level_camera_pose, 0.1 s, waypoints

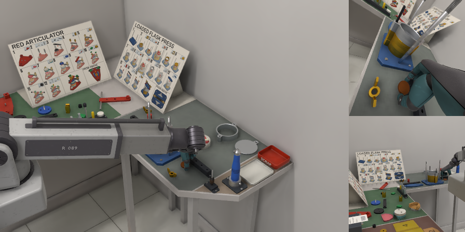R 27 1173 1359, 0 100 0, -14 0 99, 19, tips 15 19 122, 15 70 123, 6 37 87, -8 31 78, -18 32 70. Base. Camera 2029, -1 57 82, 100 1 0
R507793590500600500486500599019t500500500i500500500m500500500r500500500l500500500 B500500500

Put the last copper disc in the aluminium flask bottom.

R507793590500600500486500599001t500505499i500495500m500499498r500500498l501500499
